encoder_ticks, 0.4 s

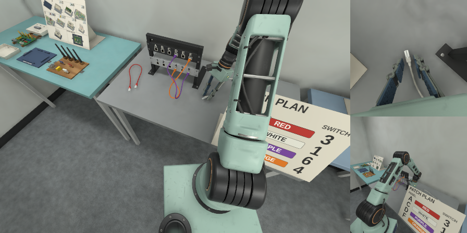R joints 13 47 -6 90 20 60 -150, 510 -84 24, -17 29 -94, 87 50 0, 30. Torso joints 340. Base. Camera -12 131 642, 53 -3 -85, -6 -100 0
2201,2580,1985,3068,2272,2732,341,30,340,0,0,2048

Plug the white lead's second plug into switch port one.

2202,2580,1985,3068,2272,2732,341,1,340,0,0,2048
